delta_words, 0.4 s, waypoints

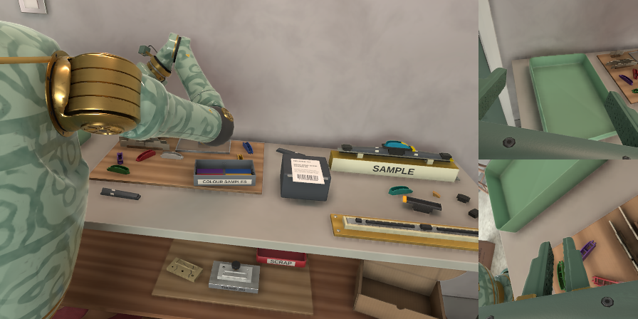R -307 348 934, -71 69 -14, 27 45 85, 13. L -791 189 740, 42 41 81, 87 6 -49, 110. Base. Camera 522, 2 49 87, 100 -4 0

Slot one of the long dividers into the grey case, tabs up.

R left 58 down 45 near 12 tipaway 4 ccw 17 tipright 22 L right 0 tipaway 0 B500500500
